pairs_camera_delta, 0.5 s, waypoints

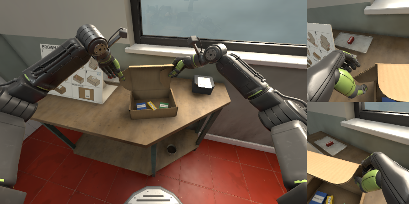R 83 -145 570, -63 60 48, -15 -71 69, 0, tips 12 44 121, 19 58 125, 3 57 124, -12 53 121, -28 55 109. L -162 -131 540, 31 60 74, 53 53 -66, 50, tips 15 -14 124, 21 -79 126, 4 -80 125, -13 -78 122, -27 -83 110. Base. Head 0 44. Camera 460, 0 -72 -69

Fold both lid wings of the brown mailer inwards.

R: position x=+0 y=+2 z=+1 rotation rx=-0.2 ry=+0.2 rz=-0.2 thumb thumb_x=+4 thumb_y=+28 thumb_z=-16 index index_x=+1 index_y=-21 index_z=-10 middle middle_x=+2 middle_y=-12 middle_z=-7 ring ring_x=-1 ring_y=+1 ring_z=+0 little little_x=+0 little_y=+0 little_z=+0 | L: position x=-38 y=-14 z=+4 rotation rx=+17.7 ry=-0.6 rz=+18.7 grip=+6 thumb thumb_x=+0 thumb_y=+4 thumb_z=+0 index index_x=+0 index_y=-3 index_z=+0 middle middle_x=+0 middle_y=-3 middle_z=+0 ring ring_x=+0 ring_y=-4 ring_z=+0 little little_x=+0 little_y=-2 little_z=+0 | base forward=+0 left=+0 turn_left=+0.0
